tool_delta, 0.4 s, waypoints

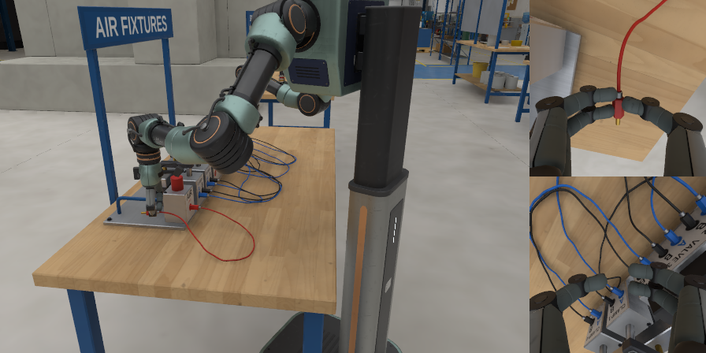R -72 453 1679, 0 100 0, -84 0 -54, 23, tips 0 -21 129, 12 19 131, -12 19 131. L -301 499 1006, -1 100 -1, 13 0 -99, 6, tips 0 13 130, 12 -9 131, -12 -10 131. Base. Camera 584, 0 37 93, 100 1 0

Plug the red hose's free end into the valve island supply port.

R500500500500500500501t500500500i500500500m500501500 L585479490501501509494t500487492i500509495m500511493
